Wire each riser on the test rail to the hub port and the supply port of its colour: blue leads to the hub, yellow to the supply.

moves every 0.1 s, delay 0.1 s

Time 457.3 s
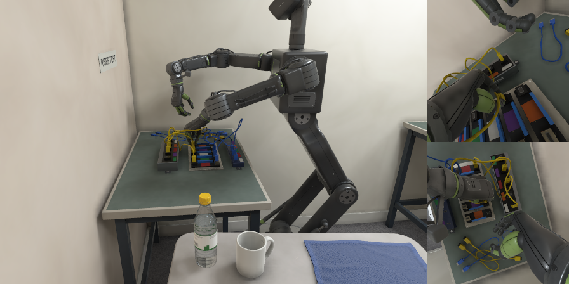C520 R468592612555574539453565441028t515525624i524568626m506568625r490540566l479539560e512531653 L473625580497599510600502509003t515466625i516441626m507455563r490458556l478459551e505561502

hold
hold
hold
hold
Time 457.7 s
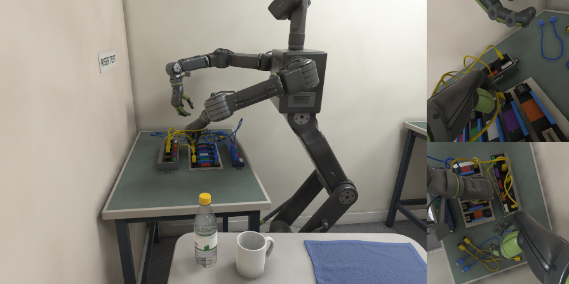C520 R468592612555574539453565441028t515525624i524568626m506568625r490540566l479539560e512531653 L473626579497599510600502510003t515466625i516441626m507455563r490458556l478459551e505562502

hold
hold
hold
hold
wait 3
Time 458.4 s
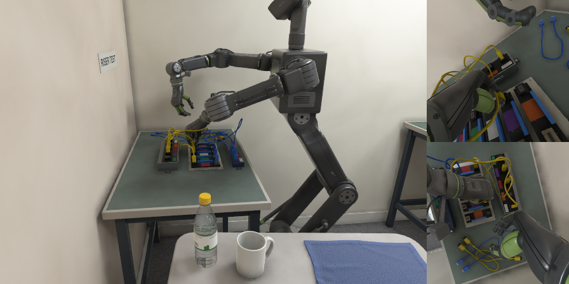C520 R468592612555574539453565441028t515525624i524568626m506568625r490540566l479539560e512531653 L473626579497599510600502510003t515466625i516441626m507455563r490458556l478459551e505562502

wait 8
Lt504466484i507534483l500499500
Lt504465483i507535482
L502505498i507535481
L503507497t504464483
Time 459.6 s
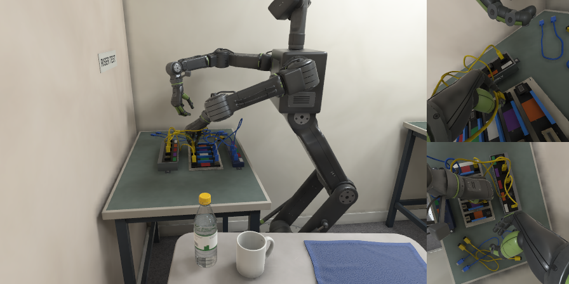C520 R468592612555574539453565441028t515525624i524568626m506568625r490540566l479539560e512531653 L473627579497599510600502510003t515466625i516441626m507455563r490458556l478458551e505562502

L503508497
L503508497
hold
hold
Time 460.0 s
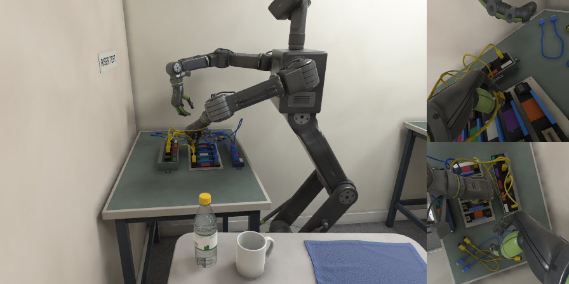C520 R468592612555574539453565441028t515525624i524568626m506568625r490540566l479539560e512531653 L473628579497599510600502510003t515466625i516441626m507455563r490458556l478458551e505563502

L504506497
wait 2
L502502498
L500498499
L500497499
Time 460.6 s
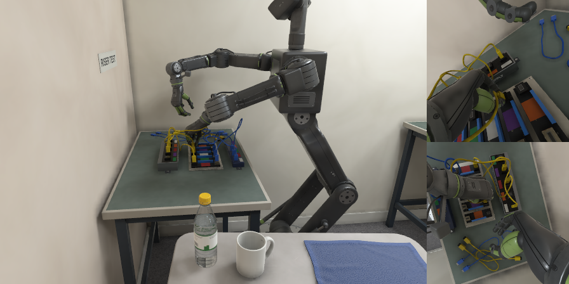C520 R467592612555574539453565440028t515525624i524568626m506568625r490540566l479539560e512531653 L473627579497599510600502510003t515466625i516441626m507455563r490458556l478458551e505562502

hold
L501497499
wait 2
L501498499
L500499499
Lt503474489i504526488m499500502r500500502l500501501
Lt501493497i501507497m499501507r500501503l501502505
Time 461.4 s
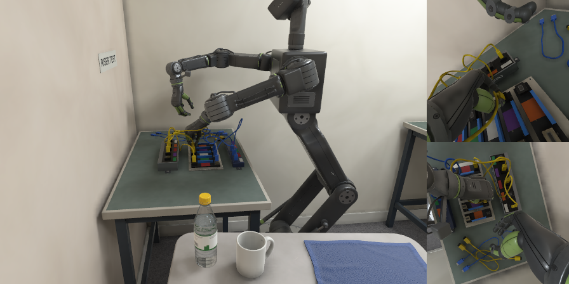C520 R468592612555574539453565440028t515525624i524568626m506568625r490540566l479539560e512531653 L473627579498600510600502510003t515466625i517441626m507455563r490458556l478458551e505562502

Lt500507499i499493499r500502508l501503506
L501499499t500509500i498491500m500501508r500501505l501502506
Lt500508500i498490500
Lt500506500i499495500r500500502
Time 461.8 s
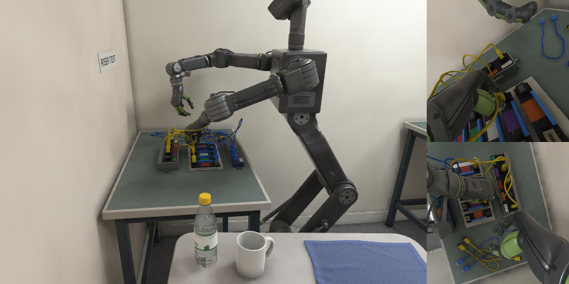C520 R467592612555574539453565440028t515525624i524568626m506568625r490540566l479539560e512531653 L473627579498600510600501510015t515474624i515432625m506457573r490459563l479461558e505562502

Lt500504500i500499500m500500502l500500501
L501498499i500501500r500500502l500500501
L501493499t500501500r500500502
L501485499
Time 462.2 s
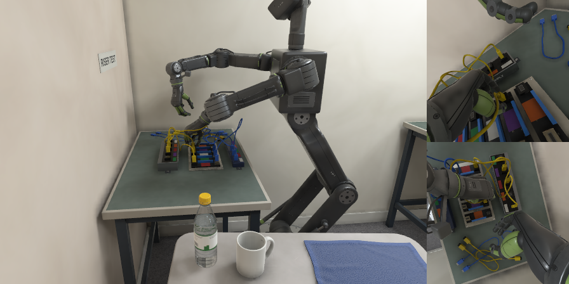C520 R467592612555574539453565440028t515525624i524568626m506568625r490540566l479539560e512531653 L473626579498600510600501510018t515477624i515431625m506457574r490459565l479461559e505562502

L502476498t500499500
L502468496
L503461493t500499500
L505456491t500499500
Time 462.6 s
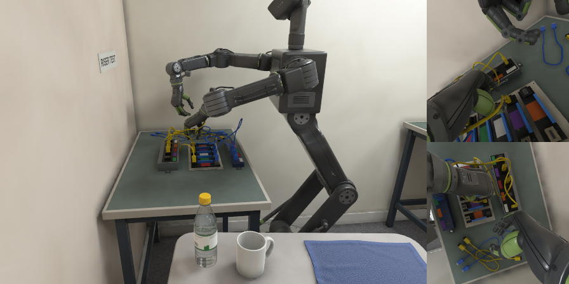C520 R467592612555574539453565440028t515525624i524568626m506568625r490540566l479539560e512531653 L473614578498599510600501510017t515476624i515431625m506457574r490459566l479461559e503555499

L509453491t500499500
L513452493t500499500e497478493
L516455494e498481496
R502497499 L517460495e498481497
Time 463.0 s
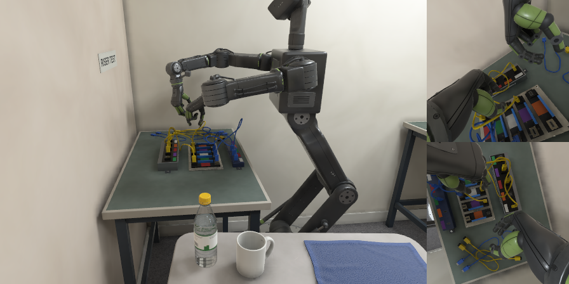C520 R468592612555574539453565441028t515525624i524568626m506568625r490540566l479539560e512531653 L478594575497599510599502510016t515475624i515431625m506457574r490459566l479461559e502545496

R501485499e499492497 L513466496e499485500
R501471500e500483497 L509471495e500486497
R501462499 L509468493499500500500e500484498
R502462499e501484497 L510465491e500474495
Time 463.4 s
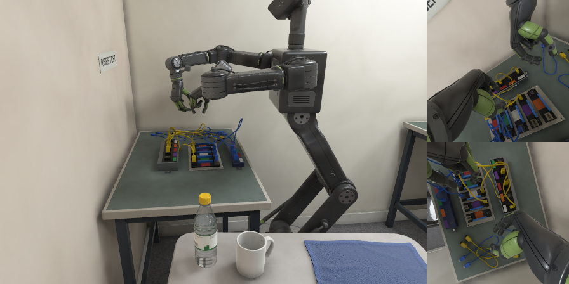C520 R468583612555574539453565441028t515525624i524568626m506568625r490540566l479539560e512524653 L482580573497600509599502510016t515475624i515431625m506457574r490459566l479461559e501538495

R501467499 L509466492e501469494
R502479500 L508473493e502475494
R501485499 L506476496e502480496
L504485497e502485497
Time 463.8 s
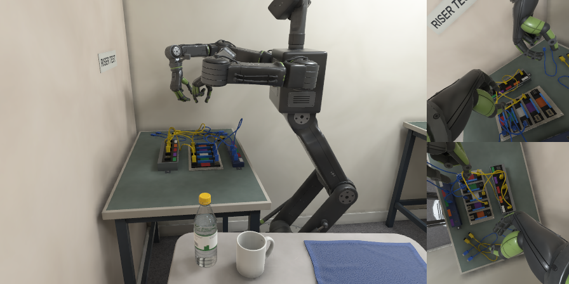C520 R468572612554575538453565441028t515525624i524568626m506568625r490540566l479539560e513520652 L485568570497600509599502510016t515475624i515431625m506457574r490459566l479461559e502527493

L502492498e502487498
L502496499e502488499
hold
hold
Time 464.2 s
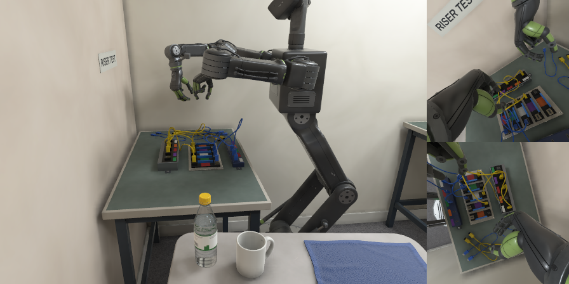C520 R467573612555574538453565441028t515525624i524568626m506568625r490540566l479539560e513520652 L486566570497600509599502510016t515475624i515431625m506457574r490459566l479461559e503522492

L501499499
hold
B500500501
B500501509
B499503525
B499506542
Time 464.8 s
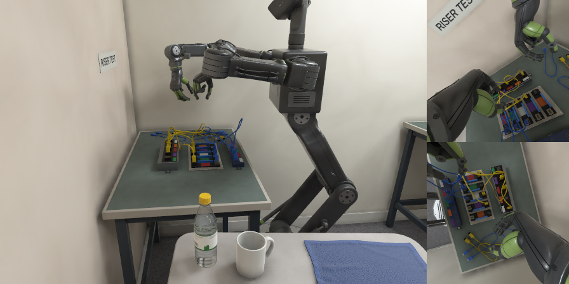C520 R467573610554574539454565440028t515525624i524568626m506568625r490540566l479539560e510520649 L486566568497600509599502512016t515475624i515431625m506457574r490459566l479461559e505522489

B499508556
B498509564
B498509567
B498509564
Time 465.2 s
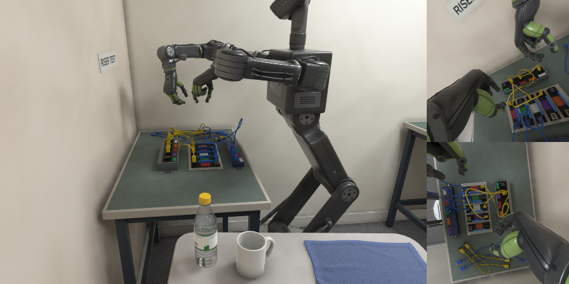C520 R461573584547574548465565433028t515525624i524568626m506568625r490540566l479539560e497520629 L487566546496600509596501529016t515475624i515431625m506457574r490459566l479461559e521522470

B498508556
B499506543
B499503527
hold
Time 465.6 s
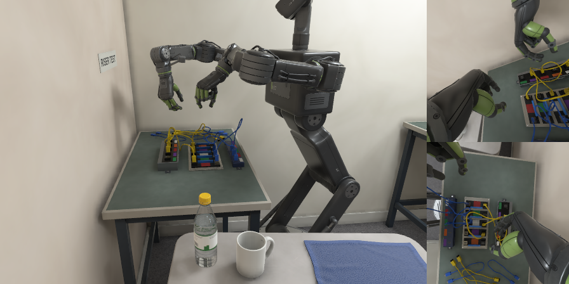C520 R461572561539574555475565428028t515525624i524568626m506568625r490540566l479539560e489520613 L492566527494600508590502543016t515475624i515431625m506457574r490459566l479461559e534522459

hold
hold
hold
hold
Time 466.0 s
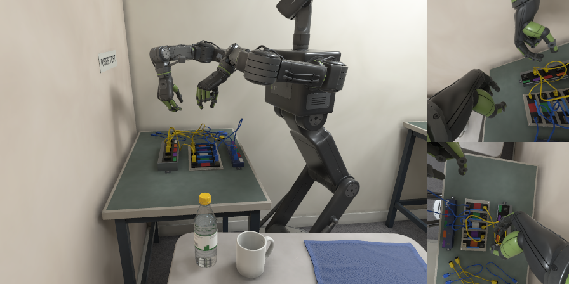C520 R460572561538574555476565428028t515525624i524568626m506568625r490540566l479539560e489520614 L492566527495600508590502543016t515475624i515431625m506457574r490459566l479461559e534522460

hold
Ri500501500
Rt500495501i499508501m499495497
Rt499483502i496520502m499482483
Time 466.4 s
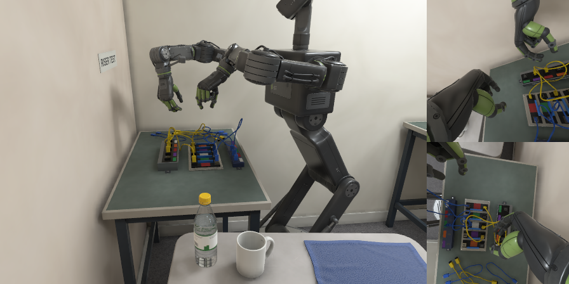C520 R460572560538574555476565428029t515525625i524569626m506568625r490540566l479539560e489520613 L492566527495600508590502543016t515475624i515431625m506457574r490459566l479461559e534522459

Rt500471500i496530499m499476463
Rt500470497i494527496m500483460
Ri494516496m501497473
Rt500490498i496507498m501499488
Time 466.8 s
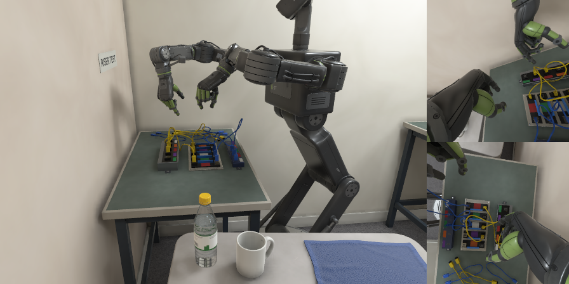C520 R460572560538574555476565428063t515494624i518602625m505543584r490540566l479539560e489520613 L492566527494600508590502543016t515475624i515431625m506457574r490459566l479461559e534522459

Rm501500494
hold
hold
R495496512496501501500t500506502i499488502
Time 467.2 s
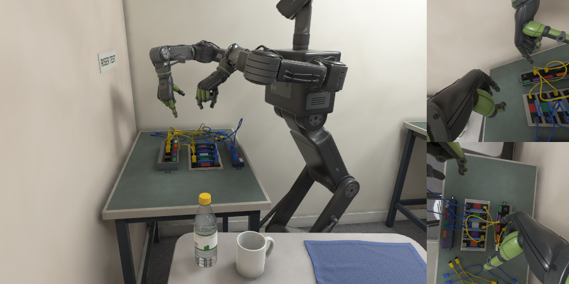C520 R460572560538574555476565428072t515488623i515606624m507543575r490540566l479539560e489520613 L492566527494600508590502543016t515475624i515431625m506457574r490459566l479461559e534522459

R487494526491502502500t500516502i499482502
R480498540487503503500t500515501i500485501
R477506546486503505500i500489500
R476512549486504506500t500507499i500489500e512512543
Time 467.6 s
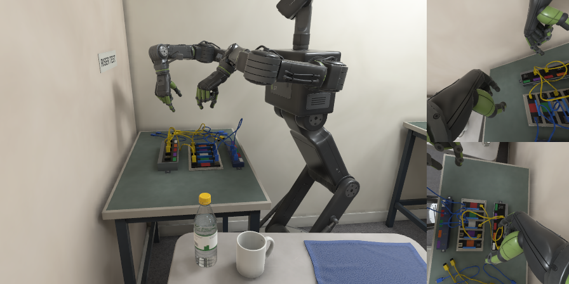C520 R454572572537583543472554421048t515503625i515588626m507543575r490540566l479539560e492524630 L492566527494600508590502543016t515475624i515431625m506457574r490459566l479461559e534522459

R476515548487505507500t500511500i500489500
R476516546489505508500t500512500i500489500
R477517545491505510500t500511500i500489500
R477518545492506511500t500509500i500494500
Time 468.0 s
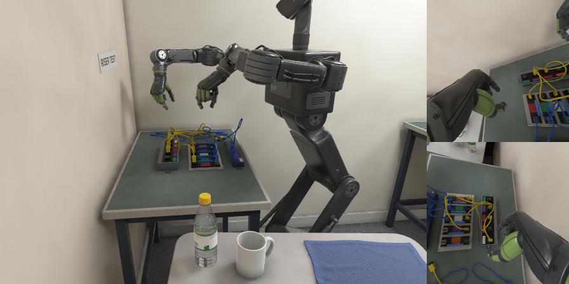C520 R443580592530592525462535415029t515515625i515574626m507543575r490540566l479539560e498530645 L492566527494600508590502543016t515475624i515431625m506457574r490459566l479461559e535522459

R478520545493506511500t500509500i500496500
R478521544495506512500t501501499i501494499m499500499e514510519
R479522543497507513500t500503500i500499500
R479524541498507514500t500503499i500497499
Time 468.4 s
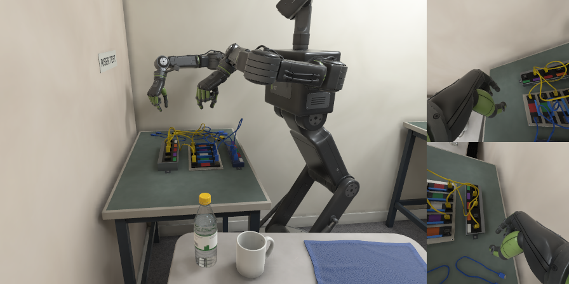C520 R432589611515598514450520416017t515522624i515567625m506543574r490540566l479539560e505535655 L492566527494600508590502543016t515475624i515431625m506457574r490459566l479461559e535522459

R480526541500507514500t500509498i500493498m500500498r500500498l500500498
R480527540502507514500t500501500i500502500m500500501r500500501l501500500
R480529538504507514500t500499501m500500501r500500501
R481532537505507514500l500500501
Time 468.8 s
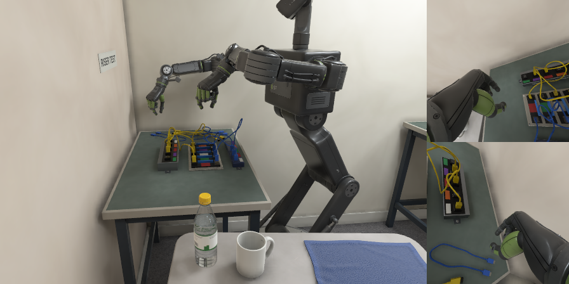C520 R422602629497599514439509421012t515527624i516565625m506543574r490540566l479539559e509541660 L492566527494600508590502543016t515475624i515431625m506457574r490459566l479461559e535522459

R483534534507507514500e503512501
R487535527508506513500e501512499
R490534520508505512500e500514497
R495527511506504508500e497511495
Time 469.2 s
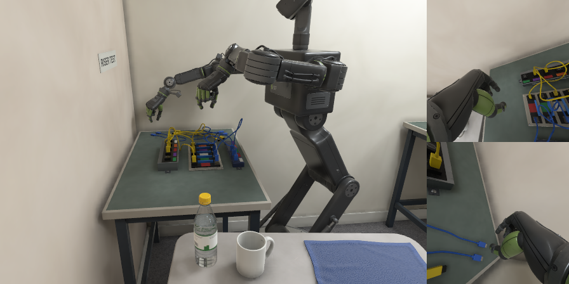C520 R414616643480595524431504428015t515525624i516568625m506543574r490540566l478539560e510546660 L492566527494600508590502543016t515475624i515431625m506457574r490459566l479461559e535522459

R499518504503502504500e497509495
R500509500
R501504499
hold
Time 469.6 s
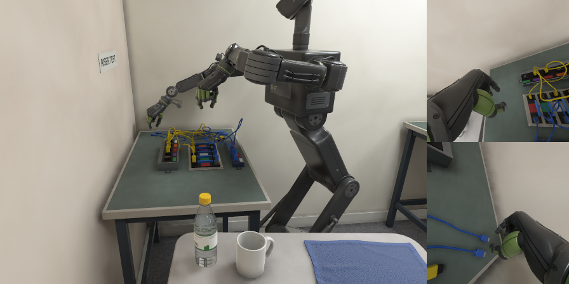C520 R413624646475593529429503430015t515525624i516568625m506543574r490540566l478539560e509549658 L492566527495600508590502543016t515475624i515431625m506457574r490459566l479461559e535522459

hold
hold
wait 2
R502497498
hold
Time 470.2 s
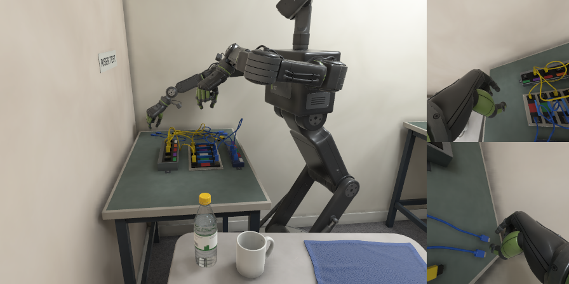C520 R413624646475593529429503429015t515525624i516568625m506543574r490540566l478539560e509549658 L492566527495600508590502543016t515475624i515431625m506457574r490459566l479461559e535522459

hold
hold
R498506501500499502500
R495513503500497503500
R493517504500496503500
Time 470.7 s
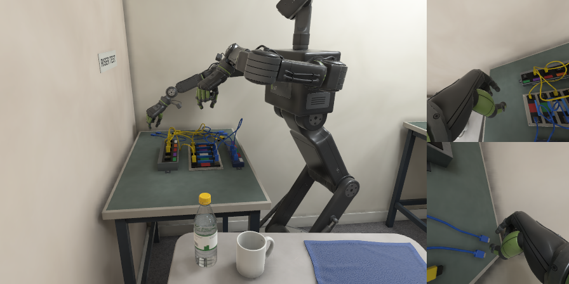C520 R412626646474592528430502429015t515525624i516568625m506543574r490540566l478539560e509552657 L492566527494600508590502543016t515475624i515431625m506457574r490459566l479461559e535522459

R494517505499497503500
R498517503
R501515501
R501510499
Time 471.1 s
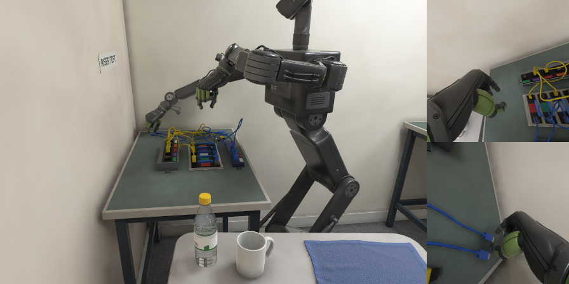C520 R409634648470592526433499426015t515525624i516568625m506543574r490540566l478539560e507559652 L492566527495600508590502543016t515475624i515431625m506457574r490459566l479461559e535522459

R502506498
R502505499t501506500i499496500
hold
Ri500495500
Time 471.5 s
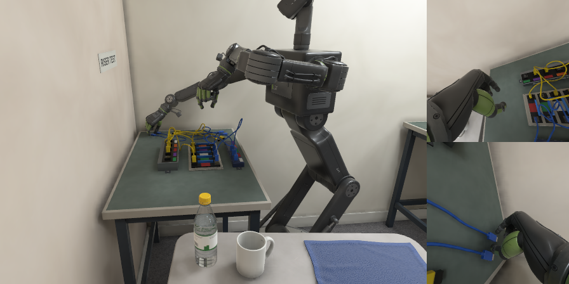C520 R409635648470592527432499426013t512527624i515567625m506543574r490540566l478539560e506560650 L492566527494600508590502543016t515475624i515431625m506457574r490459566l479461559e534522459

Rt503505500i501495500
Rt503505500i501494500
Rt503506500i501494500
Rt503506500i501493500
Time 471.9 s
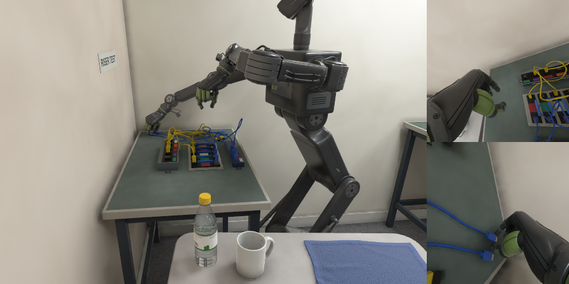C520 R409635647470592526432499426008t512530625i515563626m506543574r490540566l478539560e506560650 L492566527494600508590502543016t515475624i515431625m506457574r490459566l479461559e534522459

Rt503506500i501493500
Rt503503499i501495499
Rt503507498i502491497m500500499r500500499l501500499
Rt503512496i502487495m500500497r500500497l501500497
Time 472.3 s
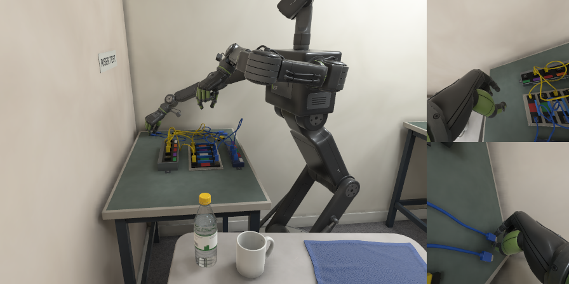C520 R409635647469592526432498426005t513532625i515562627m506543574r490540566l478539560e506561650 L492566527494600508590502543016t515475624i515431625m506457574r490459566l479461559e534522459

Rt503514495i503484494
Rm500500497r500500497l501500497
Rt503513496m500500497r500500497l501500497
Rt502512497m500500497r500500497
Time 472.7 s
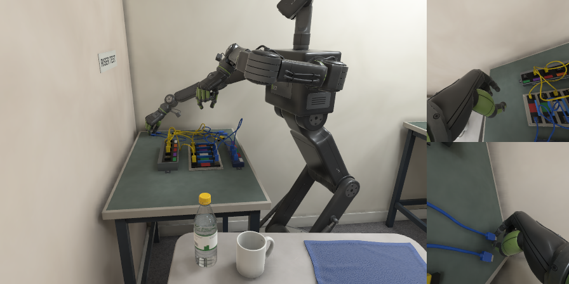C520 R408635647469592526432498426002t514535624i516560626m506544571r490540562l479539556e506561650 L492566527494600508590502543016t515475624i515431625m506457574r490459566l479461559e534522459

hold
Rm500500497r500500497l500500498
Rt502509498i502489497r500500498
R504503500t501503499i501496499m500500501r500501500l501500500
